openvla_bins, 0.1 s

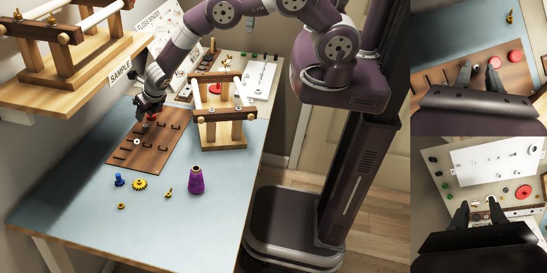R 190 -465 1382, 0 78 63, -26 60 -75, 45. L -210 -75 1127, -34 47 81, 70 -44 55, 35. Base. Camera 700, 1 -78 -63

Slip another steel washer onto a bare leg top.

128 128 128 128 128 128 123 128 129 130 128 128 128 94 128 128 128
